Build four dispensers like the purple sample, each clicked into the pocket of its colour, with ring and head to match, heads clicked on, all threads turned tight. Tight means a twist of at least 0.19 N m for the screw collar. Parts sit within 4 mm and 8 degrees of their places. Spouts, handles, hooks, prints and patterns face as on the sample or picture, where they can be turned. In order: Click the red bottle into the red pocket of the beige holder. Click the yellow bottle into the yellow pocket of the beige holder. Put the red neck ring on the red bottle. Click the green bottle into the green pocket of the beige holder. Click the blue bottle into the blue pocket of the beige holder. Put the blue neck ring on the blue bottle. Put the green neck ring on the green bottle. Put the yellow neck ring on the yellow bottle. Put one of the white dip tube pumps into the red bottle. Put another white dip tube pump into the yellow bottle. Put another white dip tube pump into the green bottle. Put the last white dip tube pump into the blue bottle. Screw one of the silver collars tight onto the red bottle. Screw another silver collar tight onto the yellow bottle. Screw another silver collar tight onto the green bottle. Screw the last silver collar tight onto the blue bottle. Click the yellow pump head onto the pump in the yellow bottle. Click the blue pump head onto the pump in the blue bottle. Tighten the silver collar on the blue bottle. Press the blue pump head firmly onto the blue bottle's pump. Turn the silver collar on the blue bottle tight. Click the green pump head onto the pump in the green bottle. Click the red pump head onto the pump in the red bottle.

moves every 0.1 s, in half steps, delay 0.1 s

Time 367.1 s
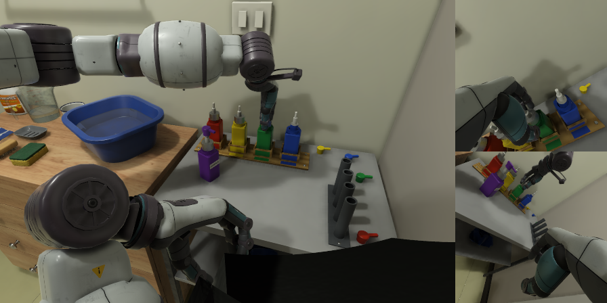C534 R496601312534592483568488573050t522523654i530593655m506593654e487626220 L529596430500600500475500403042t521473653i529410655m506411654e408533383

L500442500500492500500
L495426498500484500500e510464506
L485422496500474500500e508460507
L473432495500466500500
L459458493499462503500
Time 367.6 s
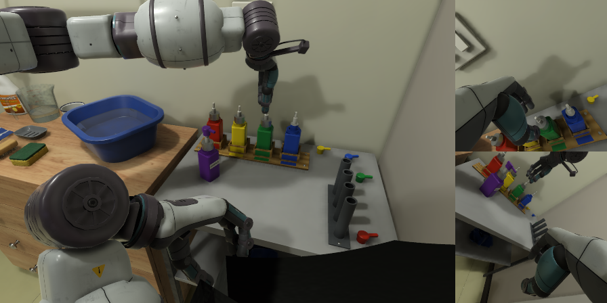C534 R496601312534592483568488573050t522523654i530593655m506593654e487626219 L526579430501600501492501400042t521473653i529411654m506411655e408525385

L446476494499460503500
L441496493499460503500
L441506493498460501500e484504499
L445516491499460503500e488506499
L447520492499460503500e490510498
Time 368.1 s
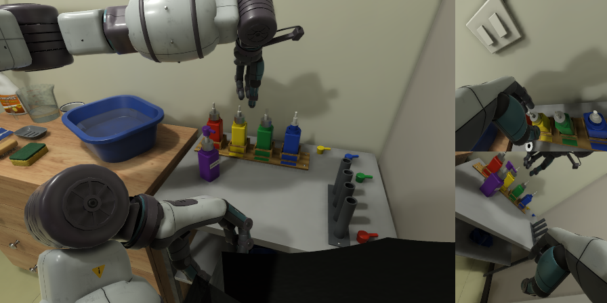C534 R496601312534592483568488573050t522523654i530593655m506593654e487626220 L513576428501600500524500403042t521473653i529411654m506411655e405525385

L452526492499462503500
L453526494499462503500
L455530493499460503500e497506499
L456534492498460501500e498492501
L460534495498460501500e499484503
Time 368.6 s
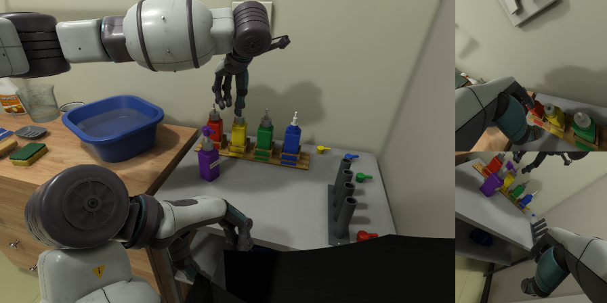C534 R496601312534592483568488573050t522523654i530593655m506593654e487626220 L501582426500600500556500417042t521473653i529411654m506411655e403528384

L462540494499462503500e501488502
L464542495499462503500e505492502
L467542496498462501500e507492501
L471548496498460501500e510494502
L473554495498462501500e514496502
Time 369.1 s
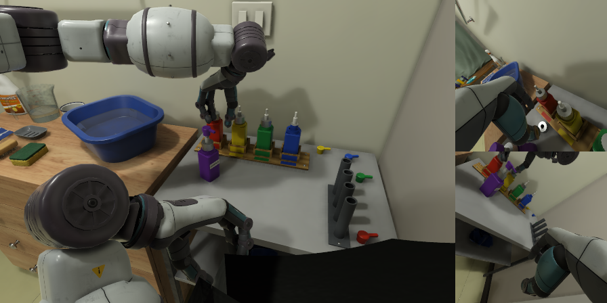C534 R496601312534592483568488573050t522523654i530593655m506593654e487626220 L491594424500600500583500444042t521473653i529411654m506411655e403525385

L479558497498462501500e521494501
L484560499500462500500e525488501
L488564499500464500500e532486502
L490562498499468503500e532490502
L496548500498476501500e527500501
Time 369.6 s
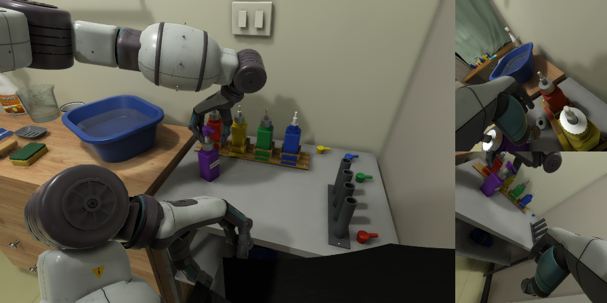C534 R496601312534592483568488573050t522523654i530593655m506593654e487626220 L486610424500600500596500474042t521473653i529411654m506411655e410523385

L499540498500484500500e517514499
L500522500
L499512498500498500500
hold
L500502500
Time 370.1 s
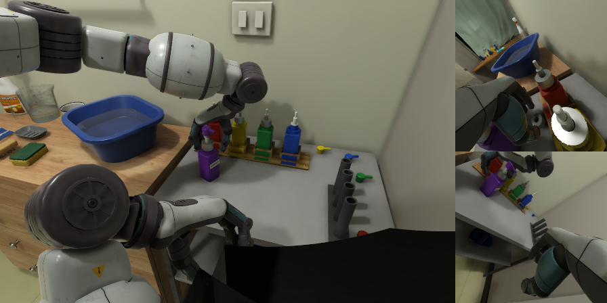C534 R496601312534592483568488573050t522523654i530593655m506593654e487626220 L486615424500600500598500481042t521473653i529411654m506411655e412525385

hold
hold
L498508501
L496516502
L496520502
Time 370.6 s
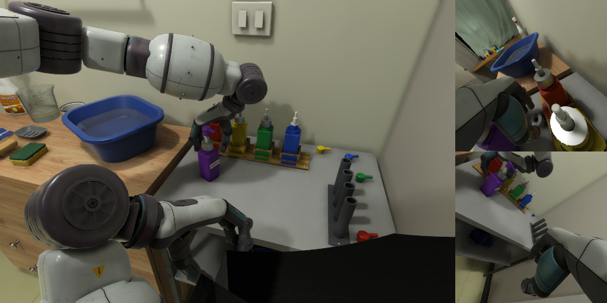C534 R496601312534592483568488573050t522523654i530593655m506593654e487626220 L486617424500600500598500481042t521473653i529411654m506411655e412526385

L496518502
L498522501
L500524500
L500520500
L500512500
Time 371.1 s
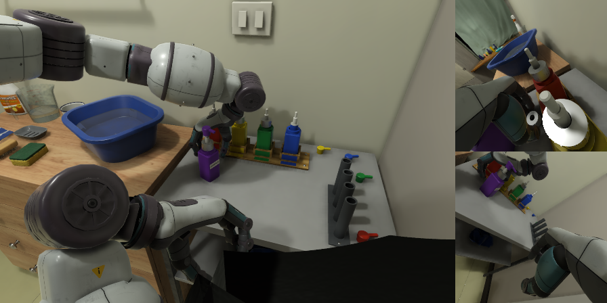C534 R496601312534592483568488573050t522523654i530593655m506593654e487626220 L485623424500600500598500481042t521473653i529411654m506411655e413529384

L500506500
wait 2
Lt500499500i500501500m500502500
Lt500495500i500504500m500506500
Li500504500
Li500505500m500506499
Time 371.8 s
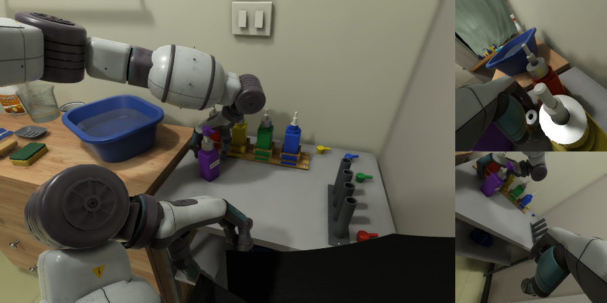C534 R496601312534592483568488573050t522523654i530593655m506593654e487626220 L485623424500600500598500481036t521471653i529413654m506415655e413530384

Lt500497500i500505500m500506499
Lt500497500m500505500
Lt500496500i500505500m500504500
Lt500501500i501500500m500504500
Li500499500m500505500
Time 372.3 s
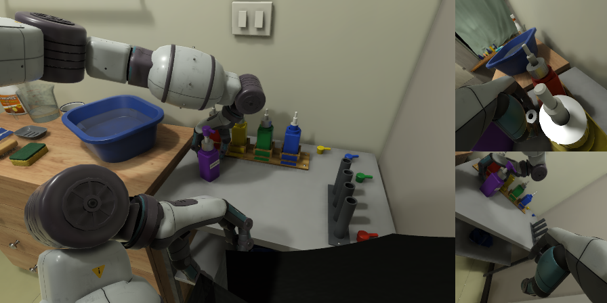C534 R496601312534592483568488573050t522523654i530593655m506593654e487626220 L485623424500600500598500481027t521467653i529418655m506422654e413530384

Lt500499500i500501500m500499500
Lt501492499i500505499m500500499
Lt501489498i500507499
L500500500501498502500t500492499i500505499
Lt500492498i500506498m500502499
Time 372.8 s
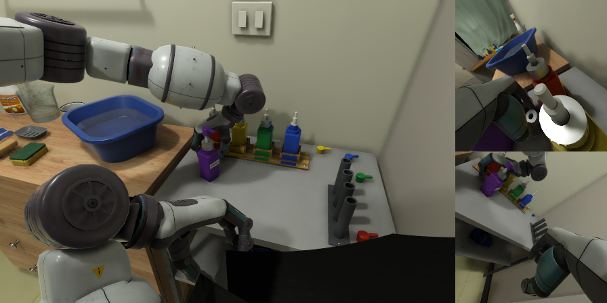C534 R496601312534592483568488573050t522523654i530593655m506593654e487626220 L485623424500600500598500481025t522466653i530419655m506423654e413530384

L500500500500500500500t501491498i500507498m500503499
hold
hold
L499486498500502500500
L501468497500506500500e491476504
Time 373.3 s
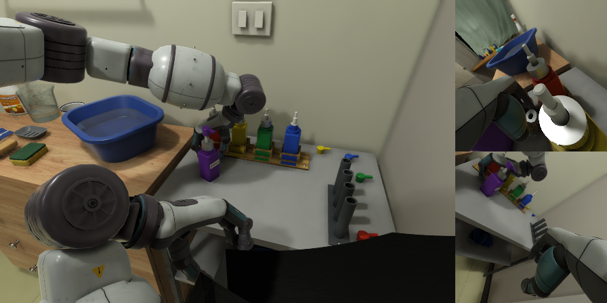C534 R496601312534592483568488573050t522523654i530593655m506593654e487626220 L485623424500600500598500481024t521466653i530419655m505423654e413530384

L506444493500518500500e486458507
L513428485500528500500e481450507
L523422478500534500500e483450506
L530428475500538500500t502490497i499508498e491454504
L537440476500538500500t502488497m501503499e497458504
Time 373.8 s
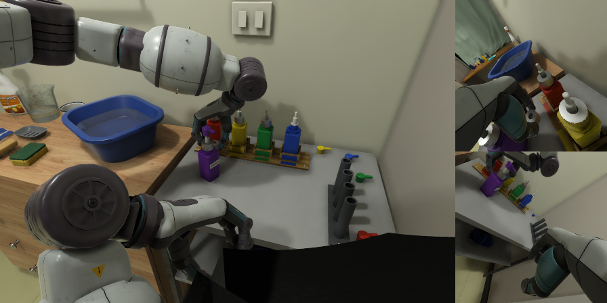C534 R496601312534592483568488573050t522523654i530593655m506593654e487626220 L489607421500600500592500461024t521466653i530419655m505423654e409518386

L543446479500538500500i499509498
L547454482500538500500
L549454486500540500500
L550458489500540500500
L552464493500538500500t501492498i500507498m500502499e518468500
